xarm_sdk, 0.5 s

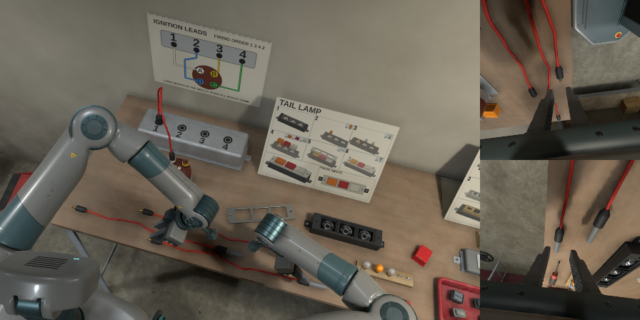R 413 -493 80, 2 -55 -84, 100 3 0, 41. L 407 -22 81, -1 56 -83, -100 -1 0, 26. Base. Camera -49 -296 1221, 57 7 -82, 25 -96 9
right.set_servo_cartesian([413.3, -492.5, 80.1, 179.7, 33.1, 91.4])
right.set_gripper_position(273)
left.set_servo_cartesian([407.2, -21.7, 81.2, -179.8, 33.9, -89.1])
left.set_gripper_position(173)
base.move(0.0, 0.0, 0.0)

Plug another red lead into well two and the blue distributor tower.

right.set_servo_cartesian([409.3, -498.8, 61.4, 180.1, 34.6, 91.6])
left.set_servo_cartesian([403.3, -23.6, 62.4, -179.9, 35.1, -89.6])
base.move(-0.1, -0.1, 0.0)
